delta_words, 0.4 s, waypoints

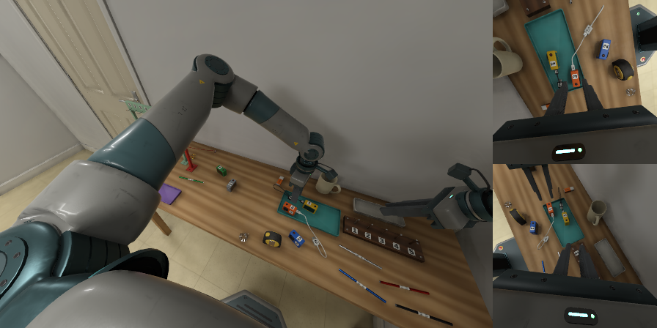R 444 466 262, -25 86 44, 86 -1 50, 21. L 206 577 385, 3 100 -2, -59 0 -81, 36. Base. Head 25 45. Camera 715, 0 71 70, 100 0 0

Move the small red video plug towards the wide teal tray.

R right 1 L right 0 tipaway 0 B501521532
